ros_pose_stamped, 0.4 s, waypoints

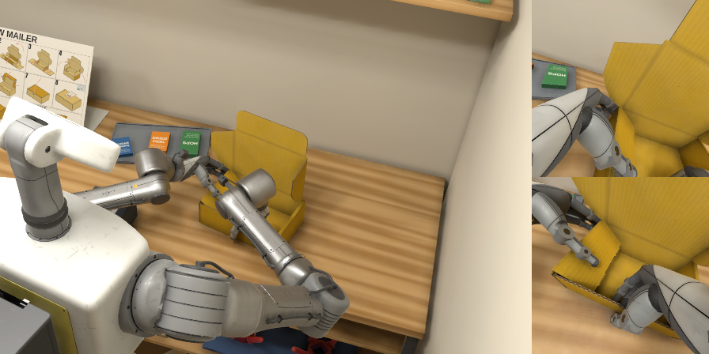R 621 -39 826, -33 27 -91, 93 -5 -35, 21, tips 16 33 134, 26 73 137, 6 69 135, -11 67 131. L 728 55 867, 18 -81 -55, -94 -30 14, 104, tips 9 7 133, 25 -115 134, 7 -113 135, -11 -113 131. Base. Camera -461 -586 2111, 68 30 -67, 45 -89 6
right_pose: {position: {x: 0.6213, y: -0.0385, z: 0.8258}, orientation: {x: -0.725, y: -0.653, z: 0.030, w: 0.215}}
right_gripper: {position: 0.0214}
right_thumb: {thumb_x: 0.0157, thumb_y: 0.0333, thumb_z: 0.1342}
right_index: {index_x: 0.0257, index_y: 0.0732, index_z: 0.1368}
right_middle: {middle_x: 0.0063, middle_y: 0.0685, middle_z: 0.1353}
right_ring: {ring_x: -0.0110, ring_y: 0.0671, ring_z: 0.1312}
left_pose: {position: {x: 0.7276, y: 0.0552, z: 0.8673}, orientation: {x: 0.731, y: -0.492, z: 0.342, w: 0.326}}
left_gripper: {position: 0.1037}
left_thumb: {thumb_x: 0.0092, thumb_y: 0.0074, thumb_z: 0.1330}
left_index: {index_x: 0.0245, index_y: -0.1146, index_z: 0.1340}
left_middle: {middle_x: 0.0067, middle_y: -0.1128, middle_z: 0.1353}
left_ring: {ring_x: -0.0111, ring_y: -0.1131, ring_z: 0.1313}
base: {forward: 0.0000, left: 0.0000, turn_left: 0.000}

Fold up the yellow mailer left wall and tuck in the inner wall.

right_pose: {position: {x: 0.6174, y: -0.0400, z: 0.8097}, orientation: {x: -0.724, y: -0.644, z: 0.016, w: 0.248}}
right_gripper: {position: 0.0315}
right_thumb: {thumb_x: 0.0160, thumb_y: 0.0334, thumb_z: 0.1342}
right_index: {index_x: 0.0240, index_y: 0.0713, index_z: 0.1366}
right_middle: {middle_x: 0.0073, middle_y: 0.0916, middle_z: 0.1414}
right_ring: {ring_x: -0.0120, ring_y: 0.0788, ring_z: 0.1343}
left_pose: {position: {x: 0.7299, y: 0.0617, z: 0.8638}, orientation: {x: 0.771, y: -0.439, z: 0.360, w: 0.287}}
left_gripper: {position: 0.0864}
left_thumb: {thumb_x: 0.0096, thumb_y: 0.0050, thumb_z: 0.1340}
left_index: {index_x: 0.0265, index_y: -0.1077, index_z: 0.1360}
left_middle: {middle_x: 0.0063, middle_y: -0.1131, middle_z: 0.1351}
left_ring: {ring_x: -0.0110, ring_y: -0.1131, ring_z: 0.1313}
base: {forward: -0.0001, left: 0.0000, turn_left: 0.000}
